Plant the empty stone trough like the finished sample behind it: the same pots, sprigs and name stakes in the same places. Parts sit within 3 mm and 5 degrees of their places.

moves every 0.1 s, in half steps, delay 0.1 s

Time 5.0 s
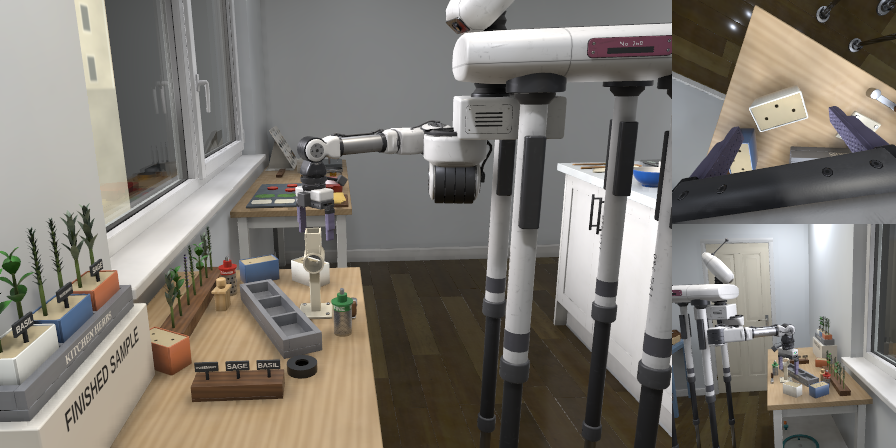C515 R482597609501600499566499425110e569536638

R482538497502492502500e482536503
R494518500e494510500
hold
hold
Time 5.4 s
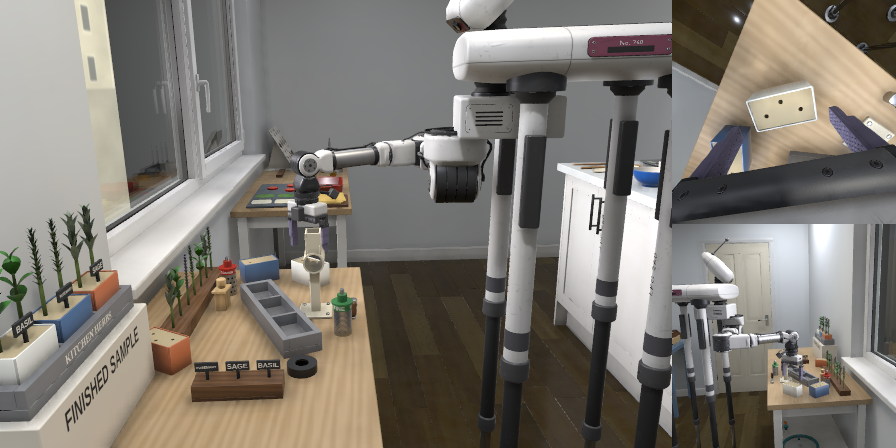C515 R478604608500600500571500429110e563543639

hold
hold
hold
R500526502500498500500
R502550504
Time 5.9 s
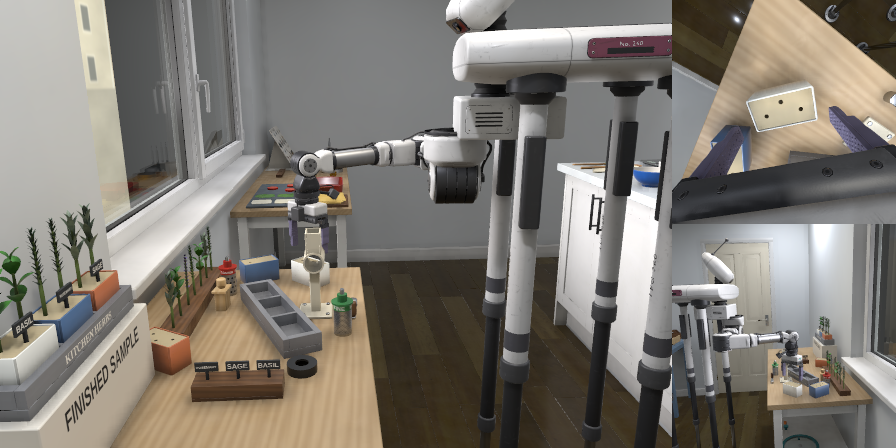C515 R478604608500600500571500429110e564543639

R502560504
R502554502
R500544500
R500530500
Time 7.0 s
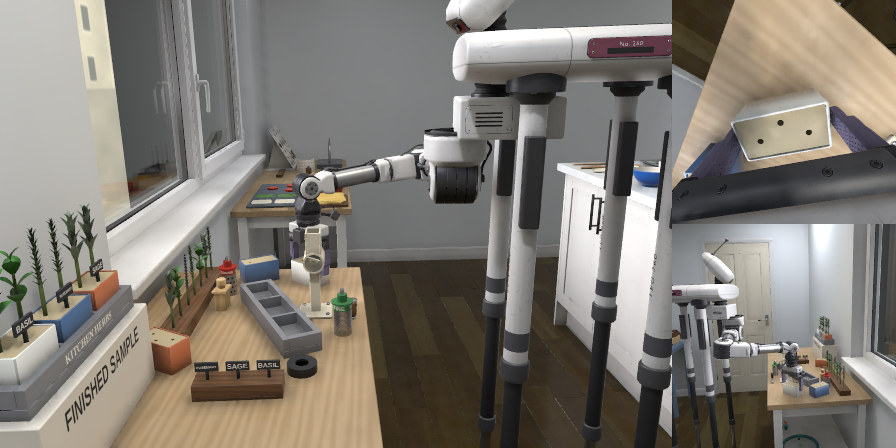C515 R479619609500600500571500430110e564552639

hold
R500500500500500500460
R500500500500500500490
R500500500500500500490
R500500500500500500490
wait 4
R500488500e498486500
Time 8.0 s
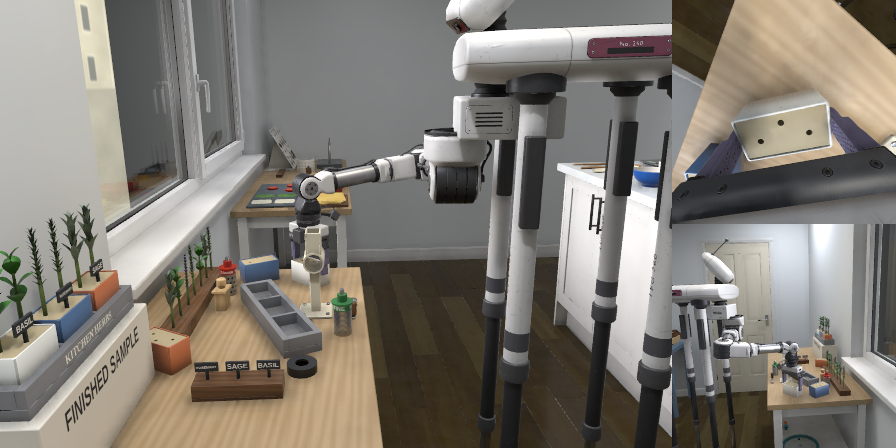C515 R479619609500600500571500430099e564552639

R500474500
R500456500
R498444498
R487444487500502500500
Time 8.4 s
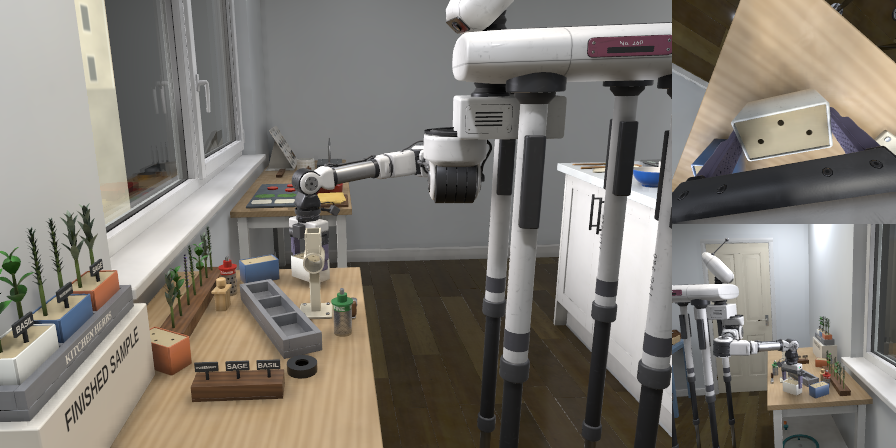C515 R479614609500600500571500430099e564549639

R474454467500504500500
R453466440500508500500e432478495
R438474413500514500500e403480488
R433480395500516500500e389486481
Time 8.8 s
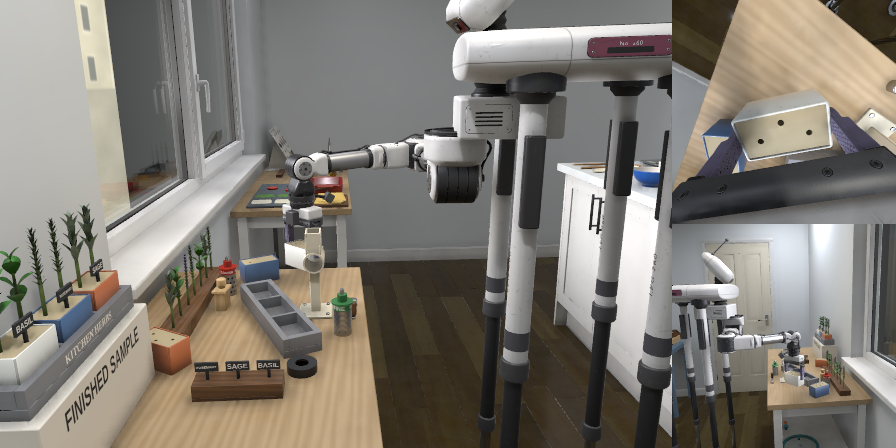C515 R473605602500600500569500428099e556544639

R439484385500516500500e387492473
R452488378498518500500e390494465
R468494371498518500500e402492462
R488496370500518502500
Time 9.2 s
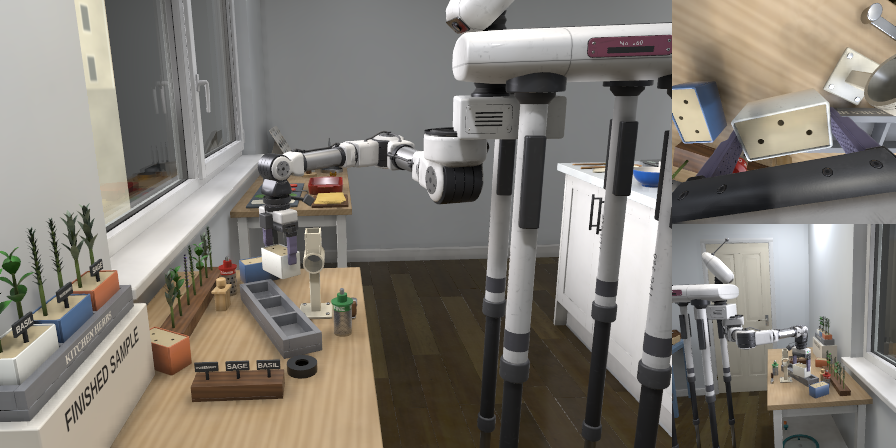C515 R461601579500600500560500420099e533542633

R506496370500516502500
R522496371500514500500e422496454
R534500372498514500500e426494449
R544504374498512500500e427492443
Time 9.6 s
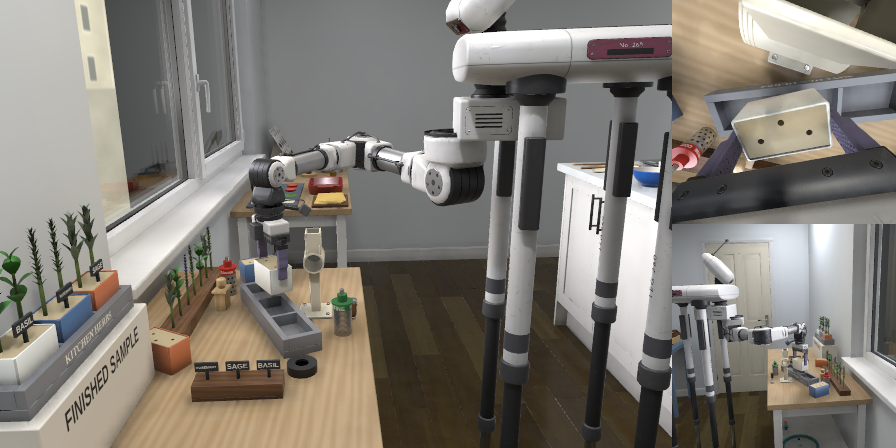C515 R461601551500600500550500413099e514541624

R549506380498510500500
R545508398500508500500
R538510420500506500500
R524514451
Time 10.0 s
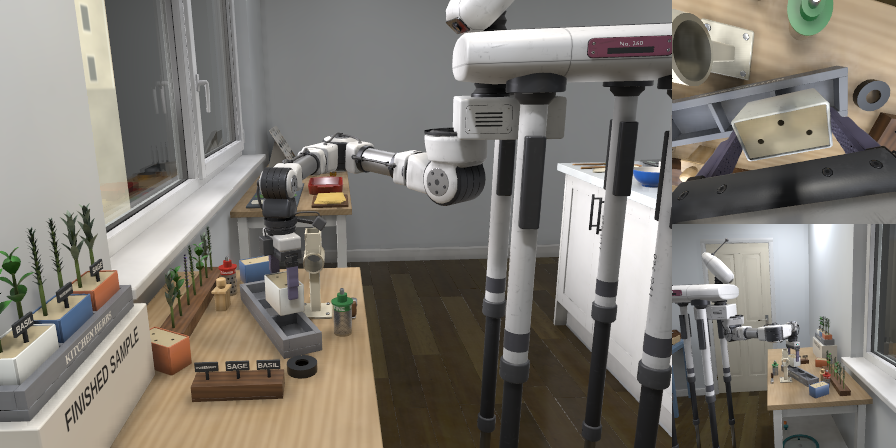C515 R470602526500600500543500410099e500540612

R511514477
hold
R502502500
hold
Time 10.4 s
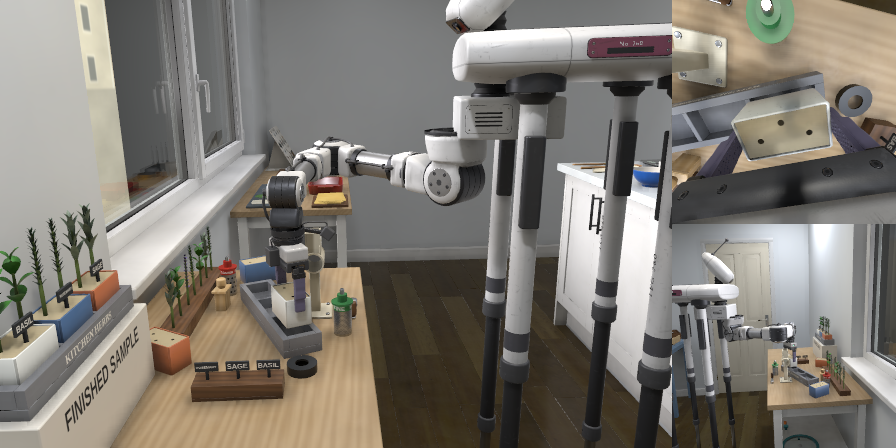C515 R473605520500600500542500409099e495542608

hold
R500508498500502500500
R500518496
R500522496
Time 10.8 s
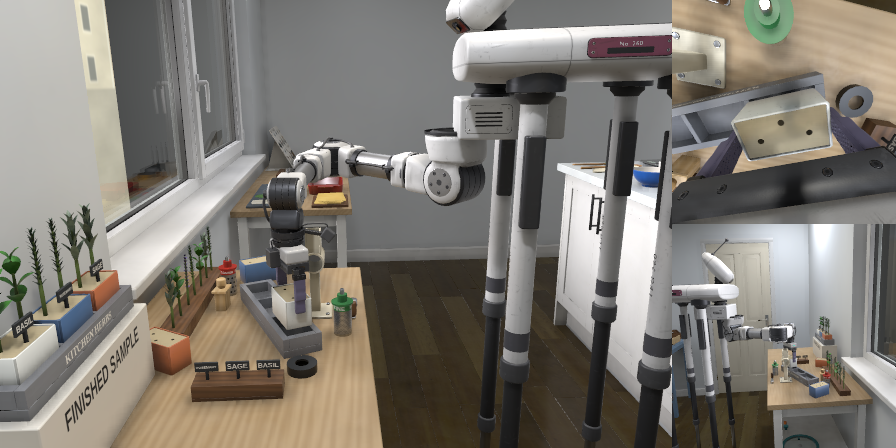C515 R474607520500600500541500409099e495542608

R500520498e498502498
R500522500
R500526502
R500526500
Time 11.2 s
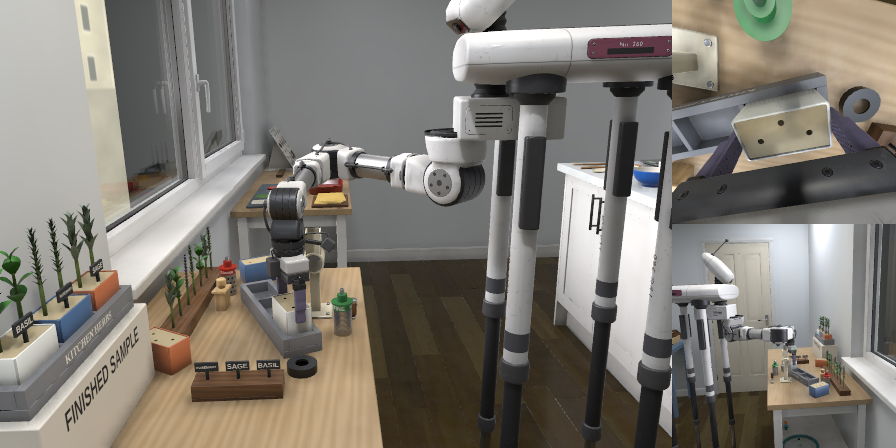C515 R474612519500600500541500409099e495544607

R500520500
R500510500
hold
hold
R500502500500500500510
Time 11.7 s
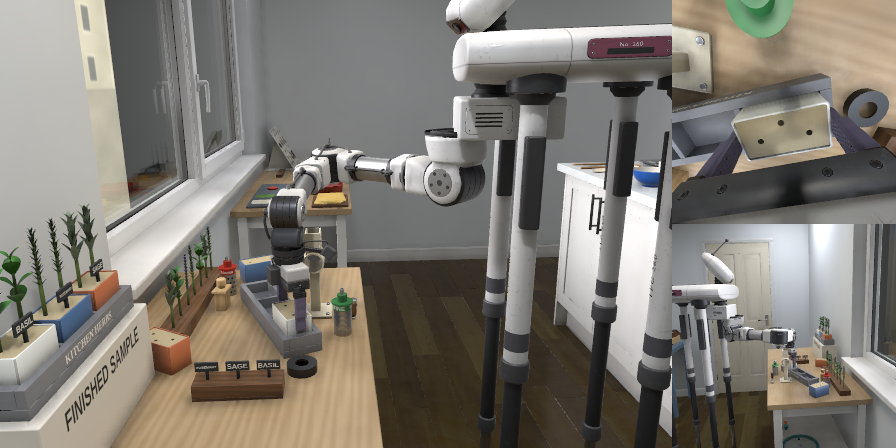C515 R473615519500600500541500409099e494546607

hold
hold
hold
hold
hold
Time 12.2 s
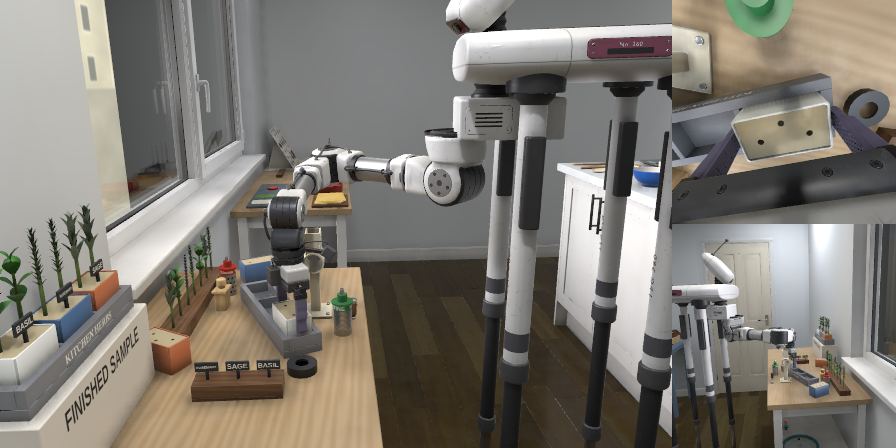C515 R473615519500600500541500409109e494547607

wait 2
R500490500
R500478500
R500464500
R498456500
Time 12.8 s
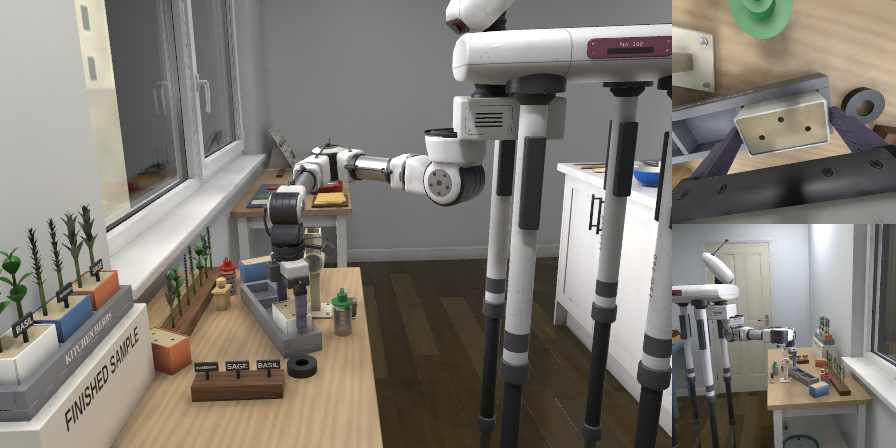C515 R473612519500600500541500409109e494546607

R484456495500496500500
R463464490500490500500e489480486
R433474479500482500500e477484469
R406480468500472500500e464494450
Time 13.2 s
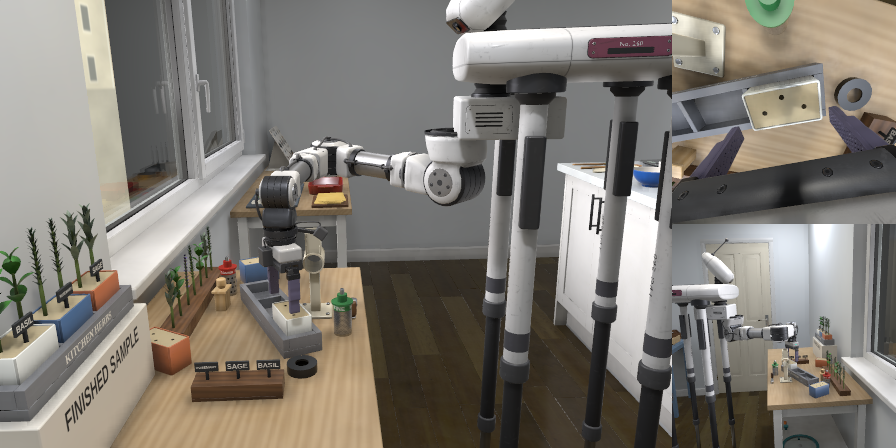C515 R468604518500600500545500411109e494542606

R388488459500464500500e457502438
R382494457500462500500e457502430
R382500457500460502500e459508426
R380502459500460502500e460510420
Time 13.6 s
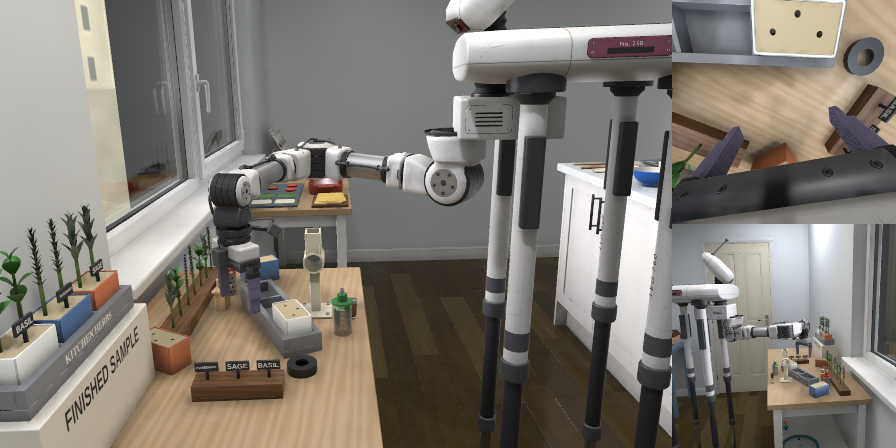C515 R445601510500600500566500425109e485541593

R378504466500464502500e464510418
R381506471500470502500e470510417
R397506481500476502500e479506427
R419508486500482502500e485506439
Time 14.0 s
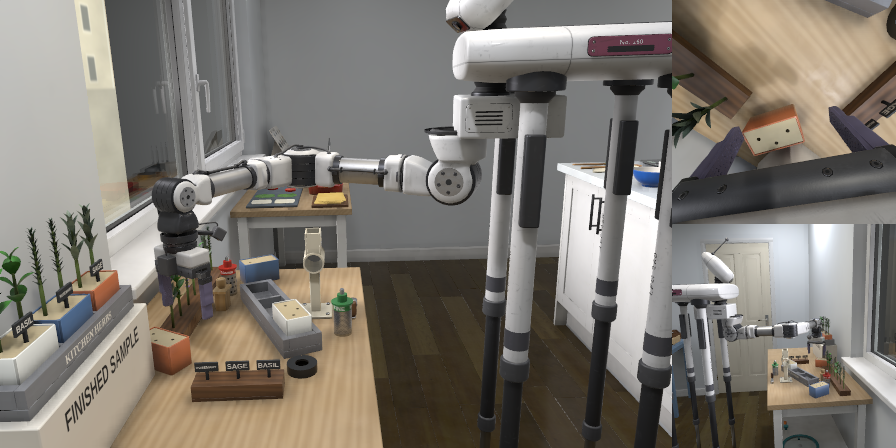C515 R421602503500600499582499443109e478543576

R450510492
R478514497500496502500
R492512500
hold
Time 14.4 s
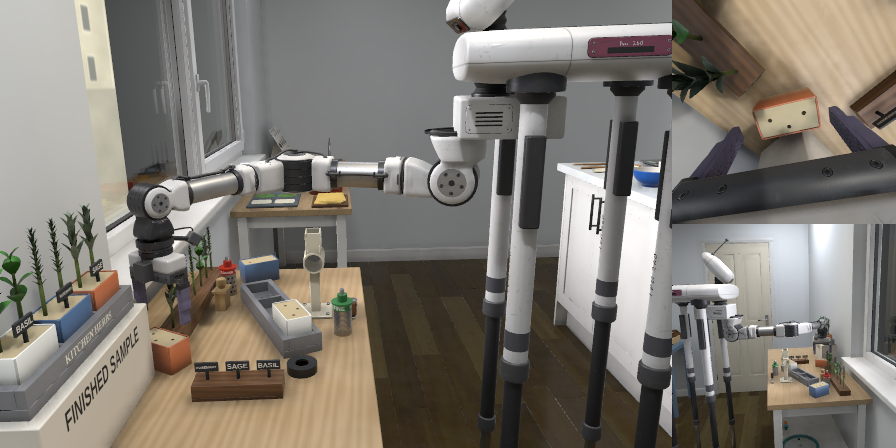C515 R412604501500600499586500449109e475545567

hold
hold
R504524498
R506546496
R504558498500498500500
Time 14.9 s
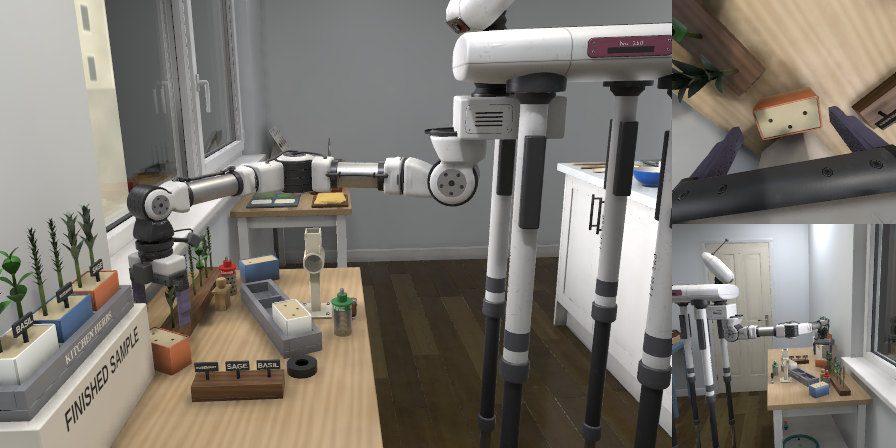C515 R412606501499600499586500449109e475546566

R500554500
R500544500e500516498
R500530500
R500514500
